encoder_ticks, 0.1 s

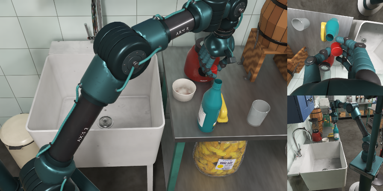R joints 13 32 63 -1 83 -154, 650 -139 1114, 4 -1 -100, -80 60 -4, 25, tips 0 -20 143, 35 9 143, 12 24 147, -12 24 147, -35 9 143. Camera -63 -440 1754, 51 45 -73, 67 -74 2
2192,2412,2761,2032,2992,294,25,0,-20,143,35,9,143,12,24,147,-12,24,147,-35,9,143

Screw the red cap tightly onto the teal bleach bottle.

2195,2432,2720,2079,3036,170,11,0,1,134,35,9,143,12,4,140,-12,5,141,-35,9,143
